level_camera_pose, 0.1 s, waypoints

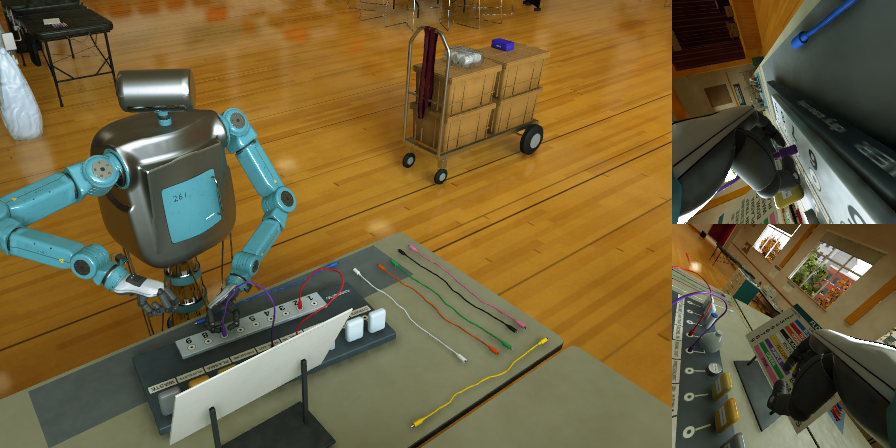R -410 951 1094, 36 93 -10, 89 -38 -25, 9, tips 17 30 107, 18 64 108, 6 43 74. L -323 1186 1292, 28 55 -79, 94 0 34, 9, tips 17 -30 106, 18 -64 108, 6 -44 73. Base. Camera 1244, 0 53 85, 100 0 0
R397738524536593490589462475009t500500500i500500500m500500500 L419797573528555421594500534009t500500500i500500500m500500500 B500500500

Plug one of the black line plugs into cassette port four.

R397738523536593490589462475010i500500501 L417792579528555421594500534009 B500499500
